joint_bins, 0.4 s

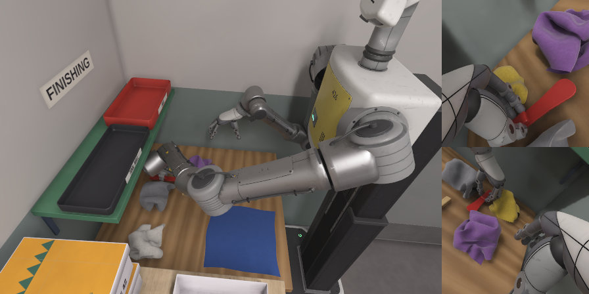R joints -10 9 -15 142 -2 -94 14, 414 -258 158, 0 0 -100, 100 0 0, 104, tips 9 -10 133, 25 112 135, 7 113 135, -11 113 131. L joints 61 11 -77 56 91 -35 -50, 677 -107 28, 15 -5 -99, 0 100 -5, 15, tips 16 -33 135, 25 -65 136, 7 -65 136, -11 -60 132. Torso joints 827. Base. Camera 395 632 885, 3 -75 -66, -100 -8 4

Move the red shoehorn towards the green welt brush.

128 128 128 128 128 128 128 255 128 128 128 128 128 128 128 128 128 128 128 128 125 151 108 184 71 148 196 1 128 128 128 128 128 128 128 128 128 128 128 128 128 128 128 128
